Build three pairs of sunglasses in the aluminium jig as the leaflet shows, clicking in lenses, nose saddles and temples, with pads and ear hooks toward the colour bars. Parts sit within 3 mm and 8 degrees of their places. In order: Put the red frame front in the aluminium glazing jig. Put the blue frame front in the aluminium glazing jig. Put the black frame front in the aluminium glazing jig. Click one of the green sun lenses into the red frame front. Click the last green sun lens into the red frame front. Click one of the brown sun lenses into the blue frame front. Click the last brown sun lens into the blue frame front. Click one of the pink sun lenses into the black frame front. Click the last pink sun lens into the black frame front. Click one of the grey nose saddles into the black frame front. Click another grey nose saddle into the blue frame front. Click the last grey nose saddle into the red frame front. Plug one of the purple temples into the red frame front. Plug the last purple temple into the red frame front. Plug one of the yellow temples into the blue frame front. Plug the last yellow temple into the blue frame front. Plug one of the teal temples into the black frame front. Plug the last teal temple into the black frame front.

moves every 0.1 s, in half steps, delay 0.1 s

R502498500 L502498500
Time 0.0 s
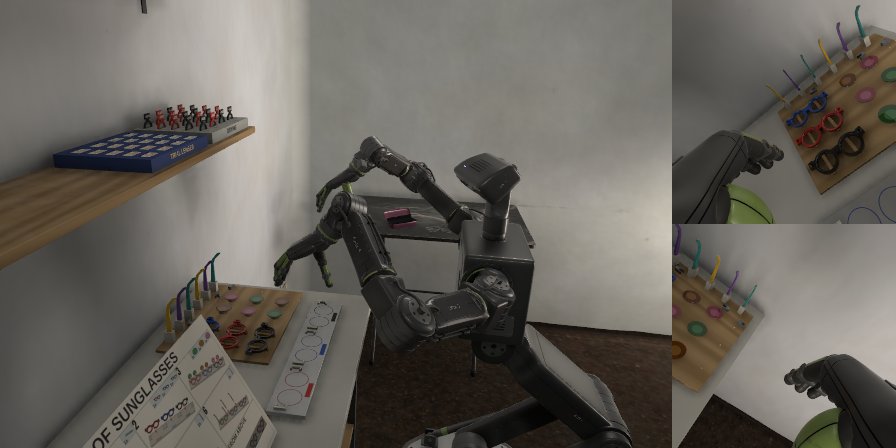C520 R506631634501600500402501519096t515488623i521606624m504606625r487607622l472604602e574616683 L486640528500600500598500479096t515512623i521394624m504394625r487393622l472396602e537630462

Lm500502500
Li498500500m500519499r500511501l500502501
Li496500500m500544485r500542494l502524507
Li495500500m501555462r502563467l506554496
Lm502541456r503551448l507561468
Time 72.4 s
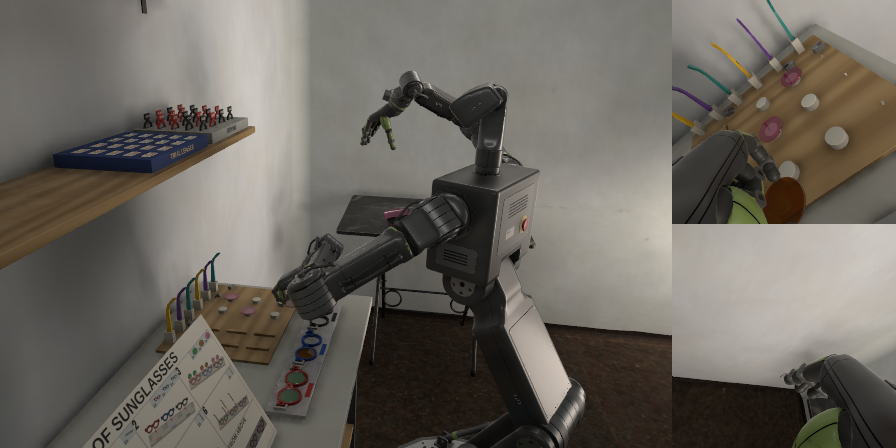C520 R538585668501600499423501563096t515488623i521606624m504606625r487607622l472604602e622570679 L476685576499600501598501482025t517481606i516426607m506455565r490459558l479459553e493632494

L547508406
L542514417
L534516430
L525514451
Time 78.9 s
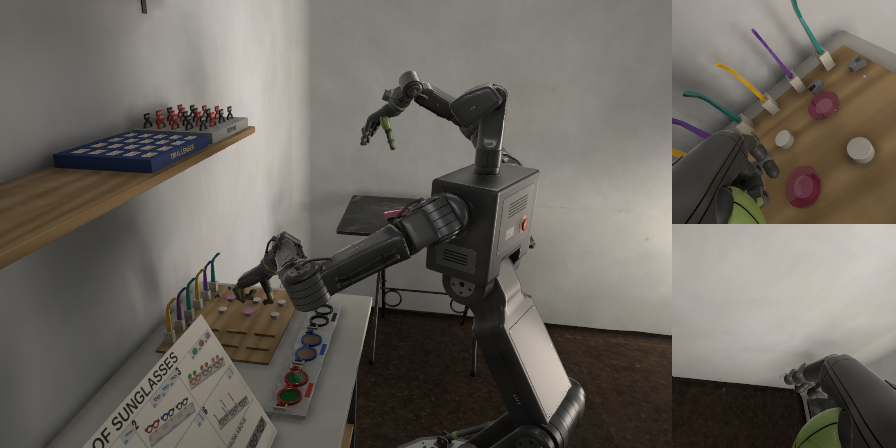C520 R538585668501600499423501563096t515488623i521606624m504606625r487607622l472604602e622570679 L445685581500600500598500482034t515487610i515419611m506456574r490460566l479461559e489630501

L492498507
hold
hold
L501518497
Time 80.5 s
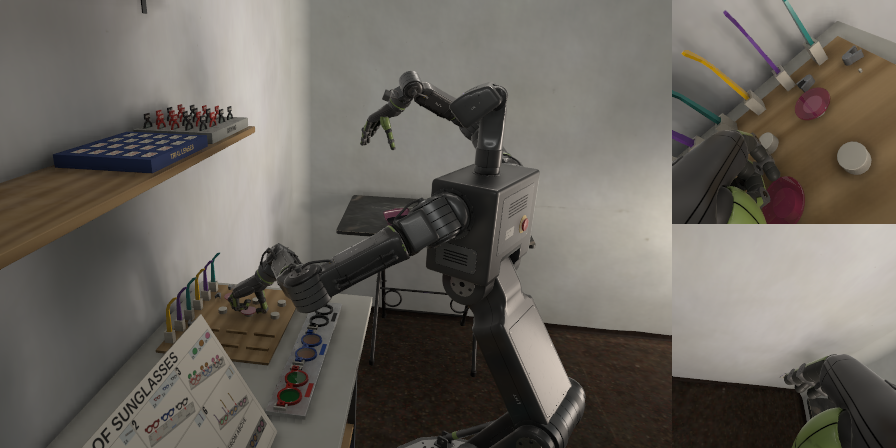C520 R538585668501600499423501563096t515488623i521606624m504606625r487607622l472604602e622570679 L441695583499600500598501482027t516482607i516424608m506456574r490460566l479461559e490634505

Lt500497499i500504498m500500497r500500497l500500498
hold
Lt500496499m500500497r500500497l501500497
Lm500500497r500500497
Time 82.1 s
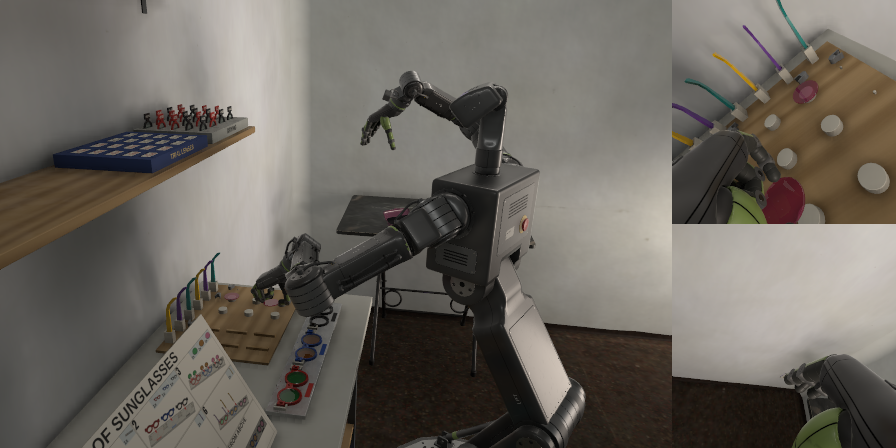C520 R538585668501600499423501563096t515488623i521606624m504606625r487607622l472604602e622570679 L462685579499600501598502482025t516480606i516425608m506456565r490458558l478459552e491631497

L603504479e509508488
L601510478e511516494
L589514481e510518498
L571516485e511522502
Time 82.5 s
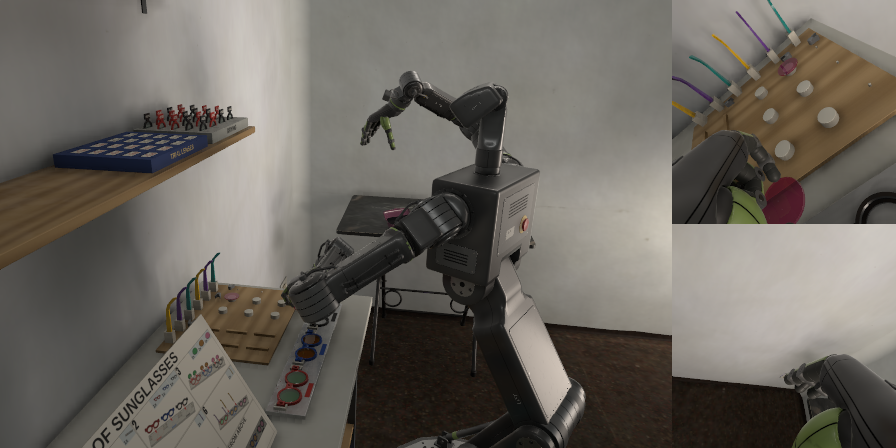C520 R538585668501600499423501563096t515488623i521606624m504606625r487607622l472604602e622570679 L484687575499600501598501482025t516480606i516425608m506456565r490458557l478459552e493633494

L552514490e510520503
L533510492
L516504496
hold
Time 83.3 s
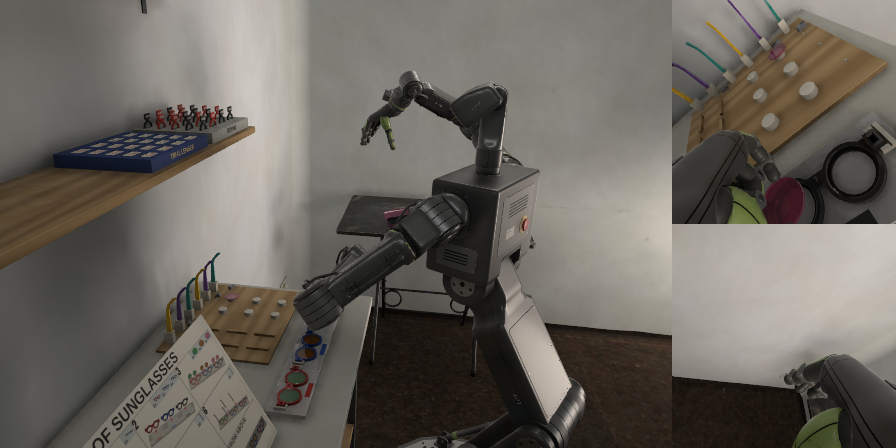C520 R538585668501600499423501563096t515488623i521606624m504606625r487607622l472604602e621570679 L493691573498600499598502482025t516480606i516425608m506456565r490458557l478459552e495638495

L501524497498500505500
L502516499
Lt501498500i501503499
Lt501500500i500501499
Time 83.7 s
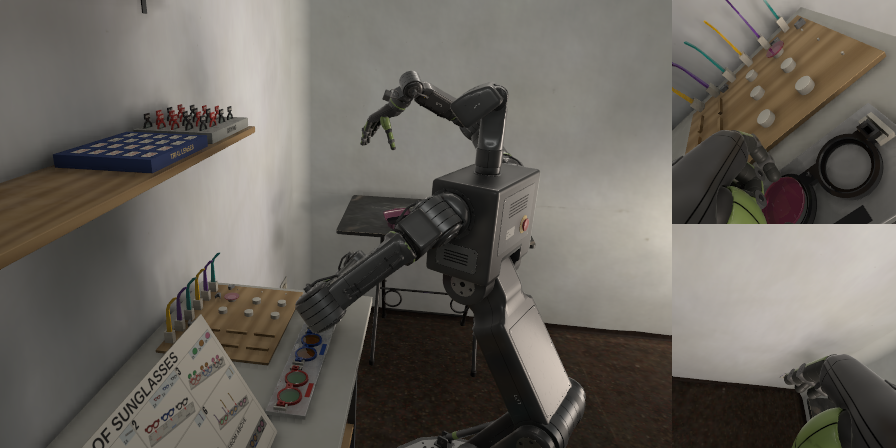C520 R538585668501600499423501563096t515488623i521606624m504606625r487607622l472604602e621570679 L493694572495600498598505482024t516480606i516425608m506456565r490458557l478459552e496640496

Lt500502501i500499500
Lt500504501i500497500
Lt499504502
Lt500504502i500498500
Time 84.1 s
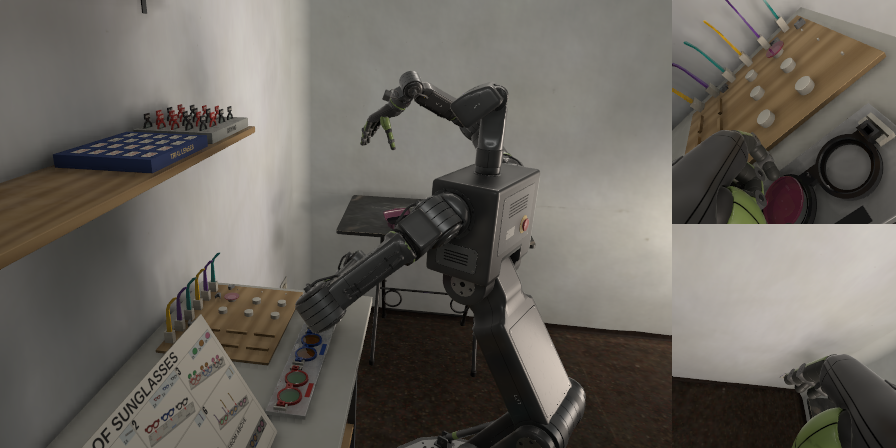C520 R538585668501600499423501563096t515488623i521606624m504606625r487607622l472604602e621570679 L493694573495600498598505482026t515481606i516423608m506456565r490458557l478459552e496640496

hold
Lt501503501
Lt501503501
L503498497501500497500t501504501
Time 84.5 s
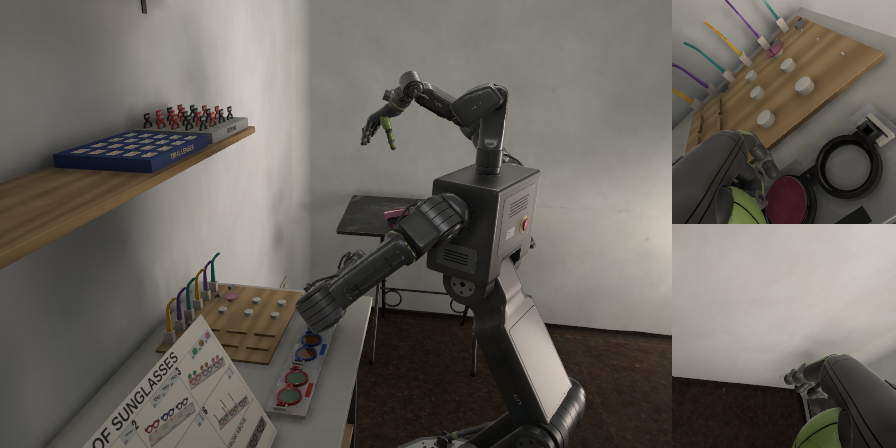C520 R538585668501600499423501563096t515488623i521606624m504606625r487607622l472604602e621570679 L493694573495600498598505482029t515482607i516422608m506456565r490458557l478459552e496640496

L503492497502500495500t502496500i500505500m500501510r500502509l501502508
L503490497504500494500t502490500i501511500
L504490499502500495500t501490499i501512500r500501507
Lt501491499i501505500m500499502
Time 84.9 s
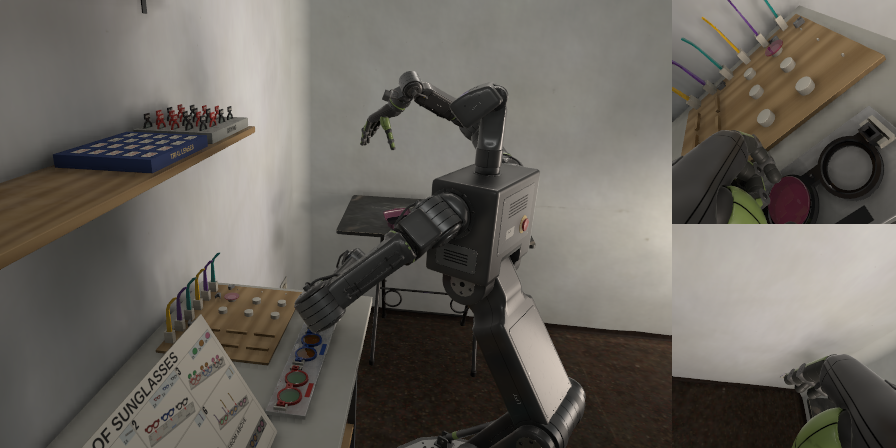C520 R538585668501600499423501563096t515488623i521606624m504606625r487607622l472604602e621570679 L494693572499600500598501482019t517477607i517429608m506457574r490460565l479461559e496639494

L502496499502500499500t500497500
Lt499504499i500502499m500500498r500500499l500500499
Lt500502500i500503500m499500500r500501500l500501500
Lt500499500r500501500
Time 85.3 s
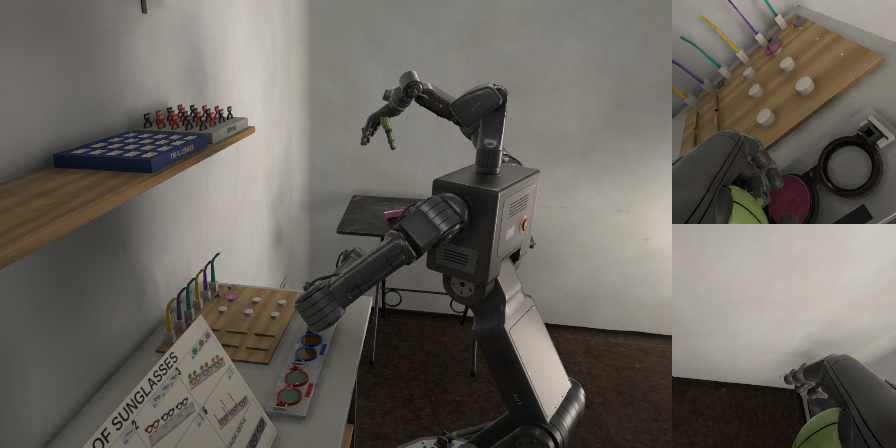C520 R538585668501600499423501563096t515488623i521606624m504606625r487607622l472604602e621570679 L494692572500600501598500482015t517475606i517434607m506457574r490460566l479461559e496639494

Lm500500501r500500501
Lt500500499i500502499r500499500
Lt501496500i501505500
Ll500499500
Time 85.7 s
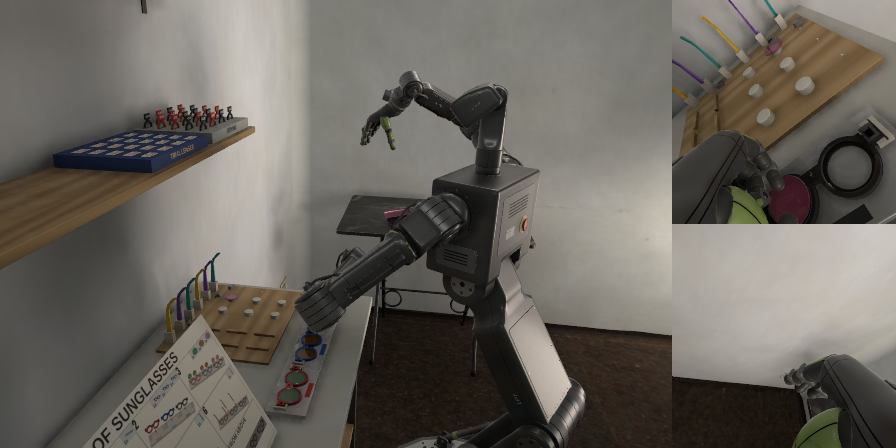C520 R538585668501600499423501563096t515488623i521606624m504606625r487607622l472604602e621570679 L494692572500600501598500482012t517473606i518436608m506457574r490460566l479462560e496639494

Li500505500
Lt500497500i500505500
Lt500497500i501505500
Lt500497500i501505500
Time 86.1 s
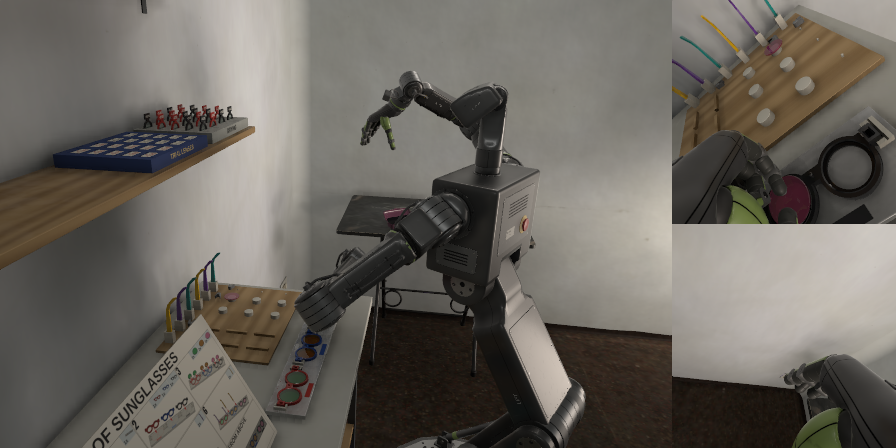C520 R538585668501600499423501563096t515488623i521606624m504606625r487607622l472604602e621570679 L494692572500600501598500482004t518468607i518442608m506457574r490459566l478461560e496639494

Lt500497500i501505500
Lt500497500i500505500
Lt500497500
Lt500496499
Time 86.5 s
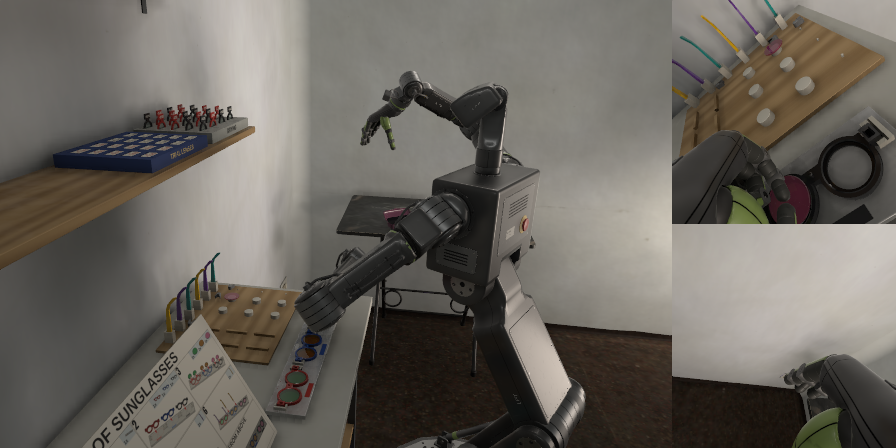C520 R538585668501600499423501563096t515488623i521606624m504606625r487607622l472604602e621570679 L494692572500600501598500482000t518464607i519448608m506457574r490459566l478461560e496639494

Lt500496499
L499498498t500496500
L488498502t500496500
L477496506t500500499i500501499
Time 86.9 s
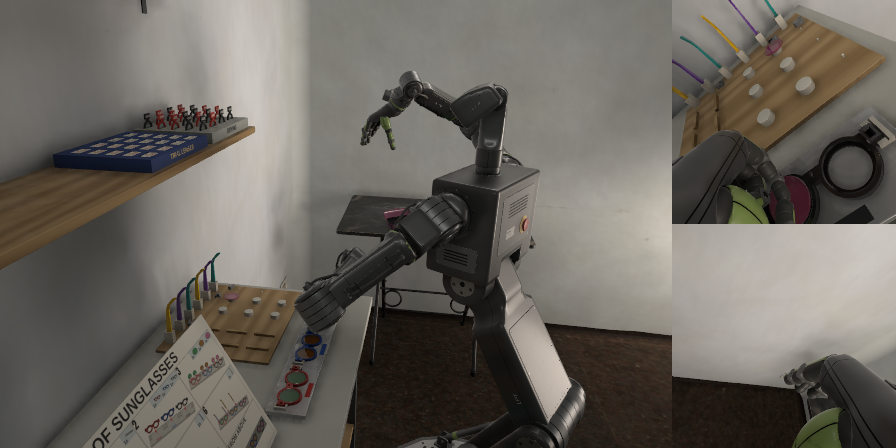C520 R538585668501600499423501563096t515488623i521606624m504606625r487607622l472604602e621570679 L493693572500600500598500482000t518461607i519448609m506457574r490459566l478461560e496639494

L477500506t500498498i501503498m500500499r500500499l501500498
L482506504m500500497r500500497
L492508503l500500497
L500506500m500500497r500500497
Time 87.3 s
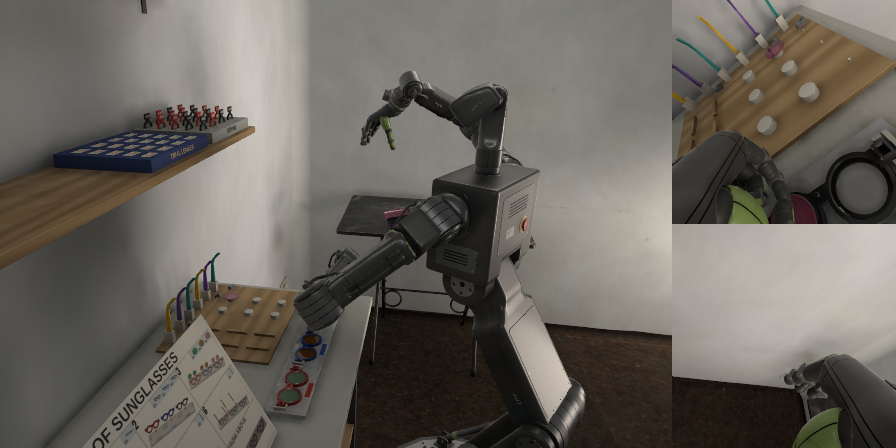C520 R538585668501600499423501563096t515488623i521606624m504606625r487607622l472604602e621570679 L488693574500600500598500482000t518461606i520449608m506457572r490459564l479461558e496638494

Li500502499m500500497r500500497l500500498
L504504499t500496498i500503498m500500497l500499498
Lm500500497r500499497l501499498
L506504498m500500497l501499498
L508504497r500499498l500499498
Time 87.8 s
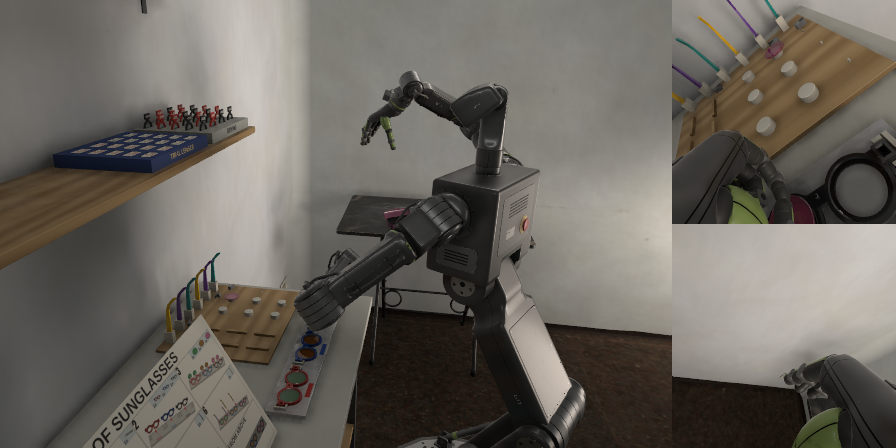C520 R538585668501600499423501563096t515488623i521606624m504606625r487607622l472604602e621570679 L488694574500600501598500482000t517460605i519449607m506457568r490459561l479460555e496638494

L509504497m500499498r500499498
L509504497m500499498l500500498
L508502497
hold
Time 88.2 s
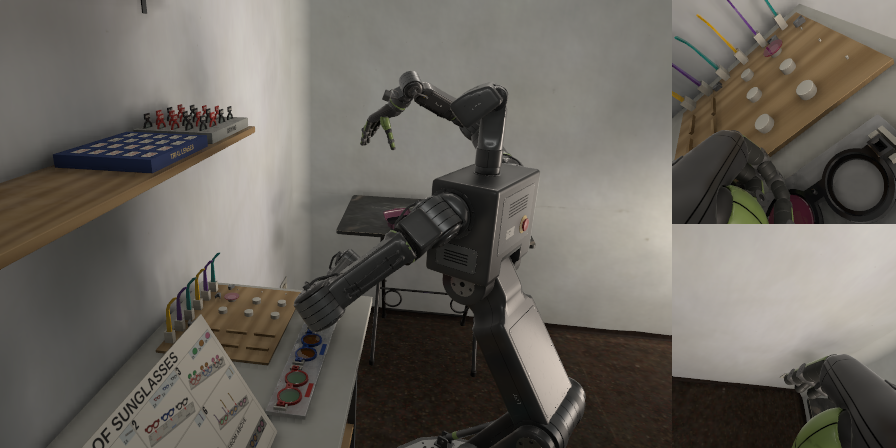C520 R538585668501600499423501563096t515488623i521606624m504606625r487607622l472604602e621570679 L489694574500600501598500482000t517460605i519449607m507456565r490458558l478459553e496638494

Lt501497499i501503499
L507492495t501500500i500499500m500500502r500500501l500500501
L511484494t501506501i499492501m500501505r500502503l500501503
L517482494t500510502i498487501m500500506r500502507l501502507
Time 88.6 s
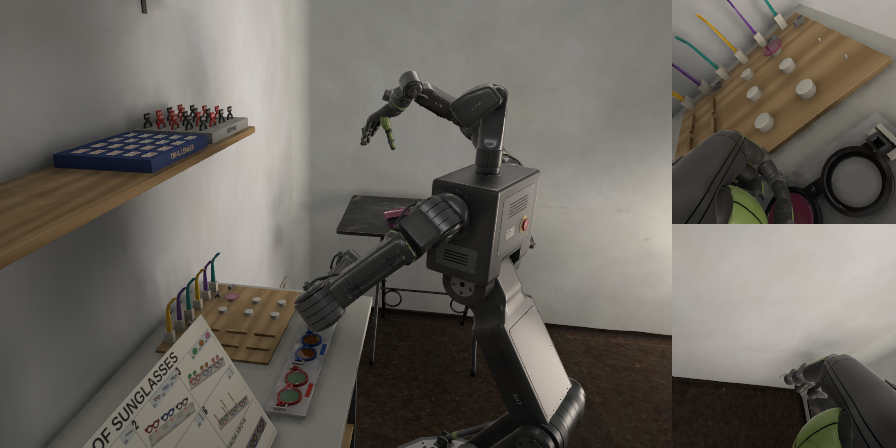C520 R538585668501600499423501563096t515488623i521606624m504606625r487607622l472604602e621570679 L490694573500600501598500482000t518460606i520449607m507456565r490458558l478459552e496638494

L523486494t499510502e496496501
L518492496t500506501m500499503
Lt500502499m500501504r500500502
Ll500500501
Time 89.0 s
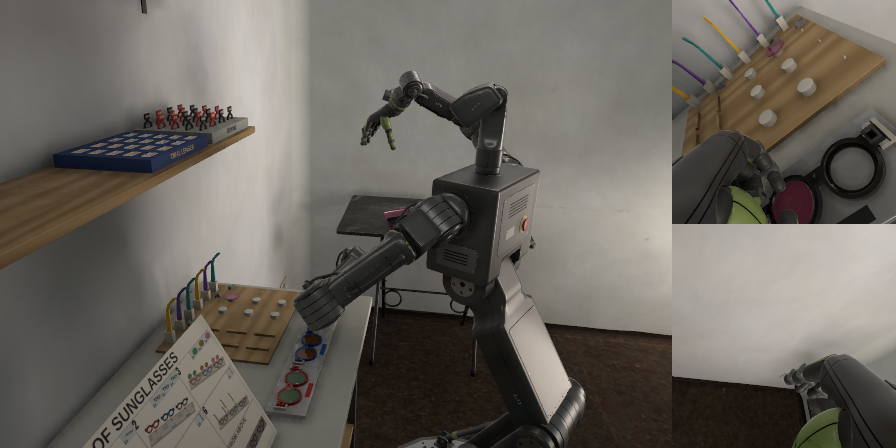C520 R538585668501600499423501563096t515488623i521606624m504606625r487607622l472604602e622570679 L494691572500600501598500482009t517470608i518436608m507456571r490460565l479461559e496638494

hold
L502500499
L502512499
L502524499
